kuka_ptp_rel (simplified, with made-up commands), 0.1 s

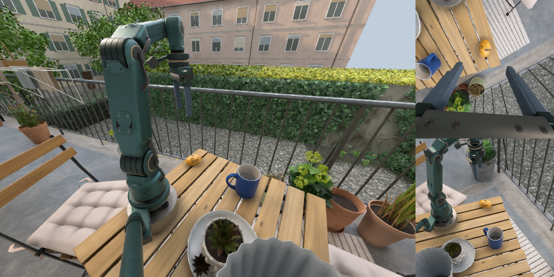R joints -55 5 72 -1 103 49, 167 160 964, 2 1 -100, -10 99 0, 80. Camera 38 -318 1129, 37 78 -51, 91 -43 0

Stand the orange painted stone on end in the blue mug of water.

PTP_REL {A1 0.63, A2 -2.10, A3 6.40, A4 -0.23, A5 -6.43, A6 -8.62}
